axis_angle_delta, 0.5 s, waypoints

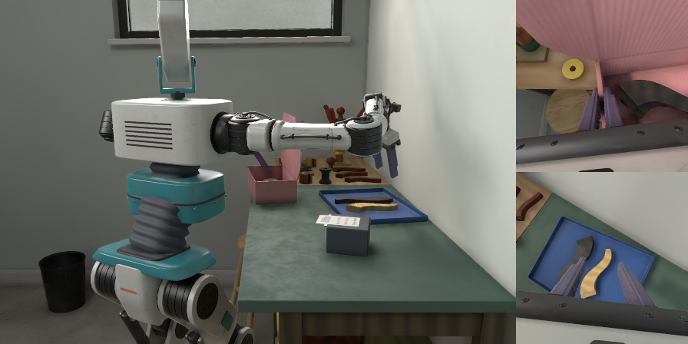R 513 -515 947, 48 -7 -88, -55 -80 -24, 65. L 685 24 856, 32 -44 -84, -81 -59 0, 9. Base. Camera -980 -845 1270, 85 47 -22, 48 -88 -1

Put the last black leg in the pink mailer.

right position: 7.4 9.4 -7.6; rotation: -0.43 0.12 -0.89 33.9
left position: 0.0 0.0 -0.1; gripper: 0.7
base: 0.0 0.0 0.0
